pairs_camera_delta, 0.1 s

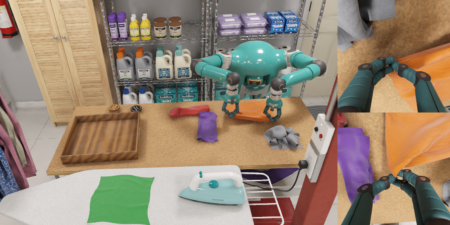R 354 11 1706, 5 81 59, 99 2 -10, 0, tips 0 -4 142, 12 8 146, -12 3 144. L 605 36 1744, 6 81 58, -88 -23 41, 0, tips 0 5 142, 12 -5 144, -12 -6 145. Base. Camera 1102, -5 -81 -58

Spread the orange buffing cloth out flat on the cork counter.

R: position x=+0 y=-5 z=-1 grip=+1 thumb thumb_x=+0 thumb_y=+14 thumb_z=-8 index index_x=+0 index_y=-17 index_z=-8 middle middle_x=+0 middle_y=-12 middle_z=-6 | L: position x=-1 y=-14 z=-11 rotation rx=-0.1 ry=-1.2 rz=-0.9 thumb thumb_x=+0 thumb_y=-15 thumb_z=-8 index index_x=+0 index_y=+12 index_z=-6 middle middle_x=+0 middle_y=+12 middle_z=-6 | base forward=+0 left=+0 turn_left=+0.0
